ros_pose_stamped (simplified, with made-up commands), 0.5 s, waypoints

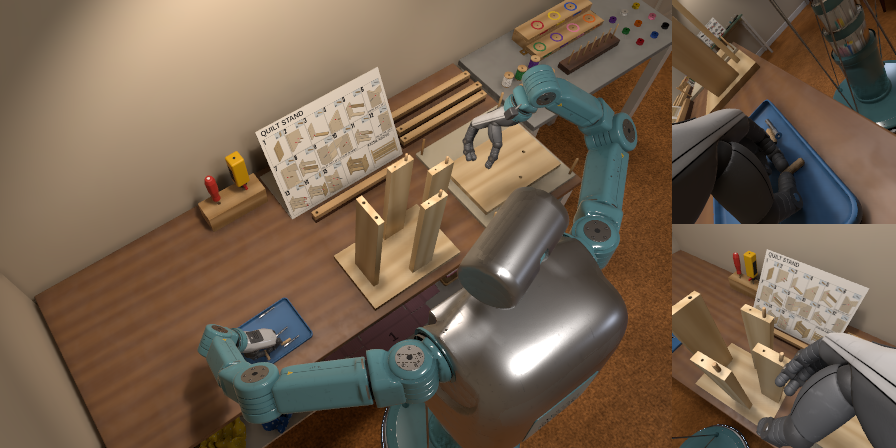R 361 -202 1242, -39 41 -82, 92 11 -39, 38, tips 15 20 124, 21 74 125, 4 73 125. L 400 416 820, 0 0 -100, 7 100 0, 0, tips 18 -36 105, 19 -55 107, 7 -44 70. Base. Camera -164 540 2397, 43 -27 -86, -57 -82 -2
right_pose: {position: {x: 0.3609, y: -0.2018, z: 1.2420}, orientation: {x: -0.668, y: -0.681, z: -0.010, w: 0.299}}
right_gripper: {position: 0.0382}
right_thumb: {thumb_x: 0.0152, thumb_y: 0.0200, thumb_z: 0.1242}
right_index: {index_x: 0.0208, index_y: 0.0736, index_z: 0.1250}
right_middle: {middle_x: 0.0043, middle_y: 0.0730, middle_z: 0.1253}
left_pose: {position: {x: 0.3996, y: 0.4160, z: 0.8196}, orientation: {x: 0.037, y: 0.999, z: 0.002, w: 0.002}}
left_gripper: {position: 0.0000}
left_thumb: {thumb_x: 0.0177, thumb_y: -0.0364, thumb_z: 0.1055}
left_index: {index_x: 0.0188, index_y: -0.0548, index_z: 0.1073}
left_middle: {middle_x: 0.0067, middle_y: -0.0437, middle_z: 0.0700}
base: {forward: 0.0000, left: 0.0000, turn_left: 0.000}

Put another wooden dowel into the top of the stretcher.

right_pose: {position: {x: 0.3610, y: -0.2017, z: 1.2421}, orientation: {x: -0.668, y: -0.681, z: -0.010, w: 0.299}}
right_gripper: {position: 0.0384}
right_thumb: {thumb_x: 0.0153, thumb_y: 0.0194, thumb_z: 0.1242}
left_pose: {position: {x: 0.3996, y: 0.4159, z: 0.8249}, orientation: {x: 0.036, y: 0.999, z: 0.002, w: 0.001}}
left_thumb: {thumb_x: 0.0178, thumb_y: -0.0426, thumb_z: 0.1036}
left_index: {index_x: 0.0198, index_y: -0.0485, index_z: 0.1045}
left_middle: {middle_x: 0.0067, middle_y: -0.0437, middle_z: 0.0660}
